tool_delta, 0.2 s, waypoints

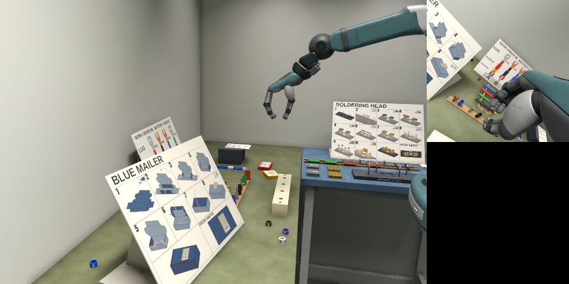R 208 195 1120, 0 100 1, -94 0 35, 22, tips 15 28 125, 24 65 125, 6 65 125. Base. Camera 1339, 0 25 97, 100 0 0

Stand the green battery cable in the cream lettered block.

R500500500500500500501t500500500i500501500m500500500 B500500464
